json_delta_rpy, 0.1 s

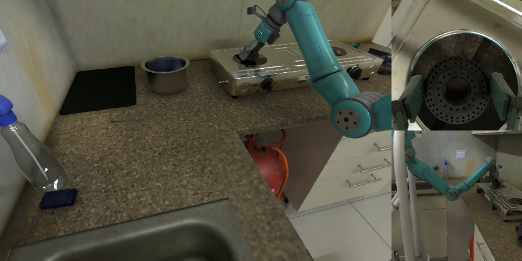R 1035 182 966, 43 27 -86, 53 -85 0, 73. Camera 288 578 1265, 74 -17 -64, -24 -97 -1

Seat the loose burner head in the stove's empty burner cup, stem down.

{"arm": {"position": {"x": 1.1, "y": -1.7, "z": -2.0}, "grip": 0.58}}
